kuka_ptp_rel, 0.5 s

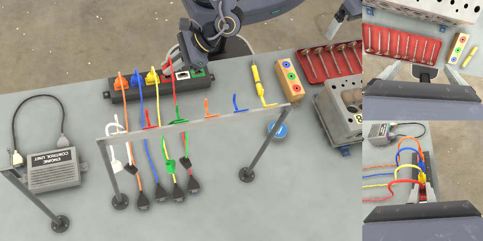R joints -3 21 -11 118 -71 68 137, 367 -421 88, -9 -70 -71, -99 13 0, 15. L joints -28 28 -5 88 -17 73 30, 459 86 173, 0 0 -100, 0 -100 0, 110. Torso joints 491. Camera 951 -646 953, -42 21 -88, 35 94 5

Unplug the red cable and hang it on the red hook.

R: PTP_REL {A1 -2.07, A2 -4.41, A3 1.93, A4 -13.30, A5 1.47, A6 8.40, A7 -28.45}
R: GRIP(0.0)
L: PTP_REL {A1 0.06, A2 0.10, A3 0.00, A4 -0.15, A5 0.02, A6 0.06, A7 -0.07}
